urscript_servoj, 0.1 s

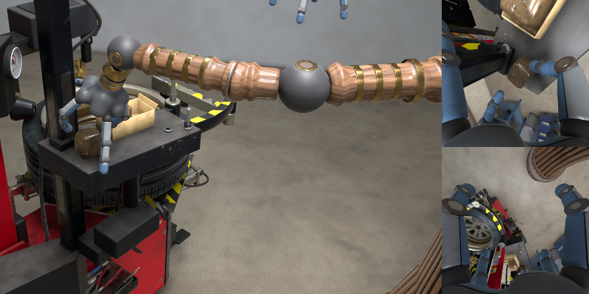R joints 42 111 -74 111 115 -97 -17, 577 -111 336, 0 0 -100, 0 100 0, 195, tips 0 -110 179, 109 0 179, 0 109 179, -109 0 179. L joints 36 86 -88 42 -90 61 -129, 1013 446 89, 45 -10 -89, -63 -74 -24, 83, tips 0 51 179, 143 0 160, 0 -51 179, -146 0 157. Torso joints 607. Camera 346 1483 844, 23 -80 -55, -94 -33 8
servoj([0.7391, 1.9316, -1.2836, 1.9322, 2.0086, -1.6944, -0.2976]) # right
rq_move(0) # right
set_thumb([0.000, -0.110, 0.179]) # right
set_index([0.109, 0.000, 0.179]) # right
set_middle([0.000, 0.109, 0.179]) # right
set_ring([-0.109, 0.000, 0.179]) # right
servoj([0.6340, 1.5096, -1.5418, 0.7344, -1.5737, 1.0658, -2.2481]) # left
rq_move(147) # left
set_thumb([0.000, 0.051, 0.179]) # left
set_index([0.143, 0.000, 0.160]) # left
set_middle([0.000, -0.051, 0.179]) # left
set_ring([-0.146, 0.000, 0.157]) # left
set_torso([0.607])

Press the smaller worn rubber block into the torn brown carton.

servoj([0.7382, 1.9317, -1.2839, 1.9315, 2.0086, -1.6945, -0.2976]) # right
servoj([0.6122, 1.4841, -1.5534, 0.7073, -1.5874, 1.0324, -2.2450]) # left
set_index([0.147, 0.000, 0.156]) # left
